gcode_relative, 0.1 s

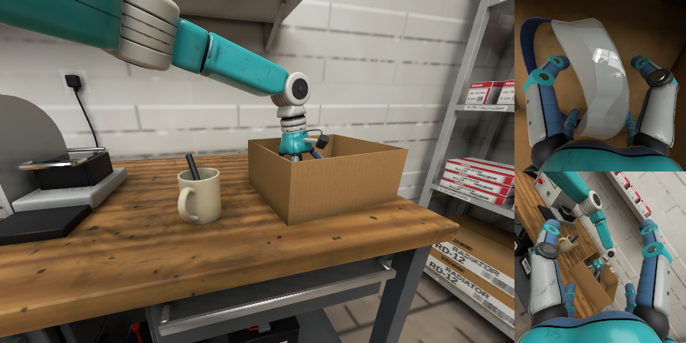R 323 -85 355, 24 97 -7, 97 -24 6, 126, tips 0 -73 123, 72 0 123, 0 72 123, -72 0 123. L 615 198 42, 8 -15 -99, -96 -27 -4, 108, tips 0 61 123, 60 0 123, 0 -61 123, -61 0 123. Camera 156 48 228, 81 49 -33, 52 -86 0

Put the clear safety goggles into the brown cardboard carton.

T2 G91 G1 X-1.0 Y1.3 Z13.4 A0.0 B0.0 C0.0 S108.2
